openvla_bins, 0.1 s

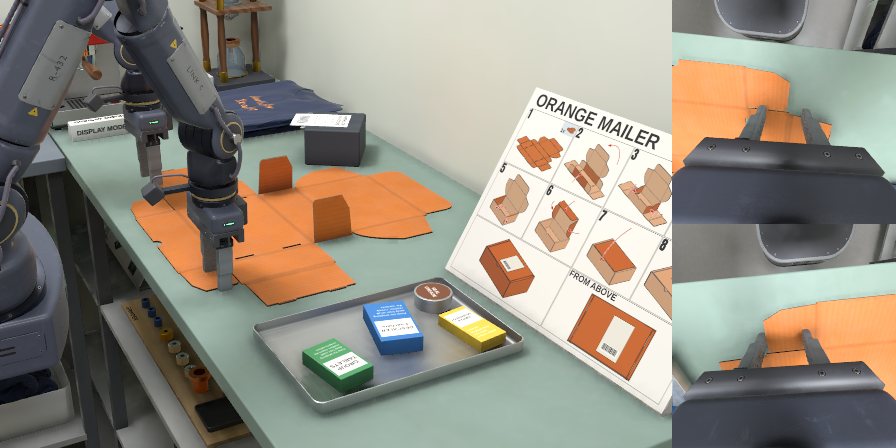R -176 72 1325, -2 89 45, -46 -41 79, 51. L -329 -89 1594, 4 93 36, -46 -30 83, 50. Base. Camera 625, 0 -91 -41

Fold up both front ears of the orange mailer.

128 128 128 128 128 128 116 128 138 130 128 128 128 117 128 128 128
